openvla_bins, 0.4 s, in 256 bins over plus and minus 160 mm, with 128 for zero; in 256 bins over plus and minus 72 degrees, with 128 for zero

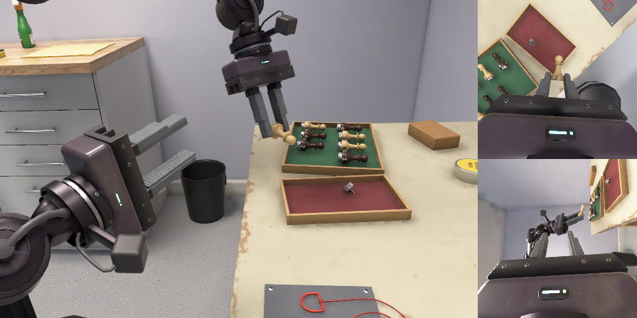R -70 -20 446, 60 -50 62, 14 83 53, 38. L 60 -52 645, 29 95 10, -81 29 -51, 26. Camera 350, -5 -90 -43

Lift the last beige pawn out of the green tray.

128 128 128 128 128 128 87 99 124 74 131 182 153 0
